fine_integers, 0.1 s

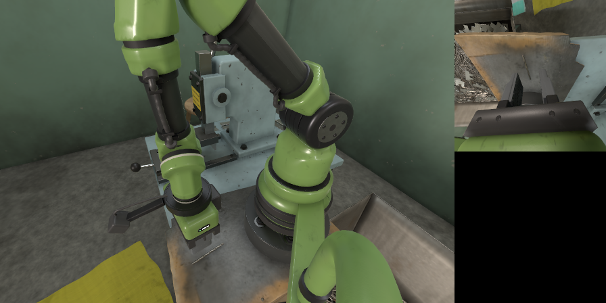R 151 127 74, 0 -1 -100, 78 -62 1, 33. Camera 29 298 420, 26 -75 -61, -94 -33 0
15133,12656,7355,28225,13648,-8,3253

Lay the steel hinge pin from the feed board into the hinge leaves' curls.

14163,13899,5855,28017,14166,-21,3253
